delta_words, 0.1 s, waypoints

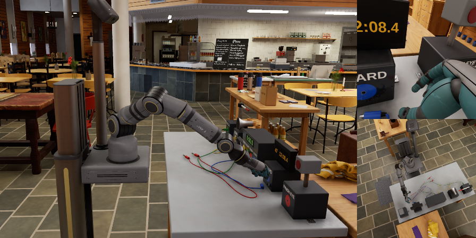R 343 508 1162, 35 82 45, 79 0 -61, 18, tips 13 18 104, 13 61 106, 5 37 62. Base. Camera 588, 0 23 97, 100 -2 0

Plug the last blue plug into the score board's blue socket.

R right 0 close 1t500500500i500500500m501500501 B500518501
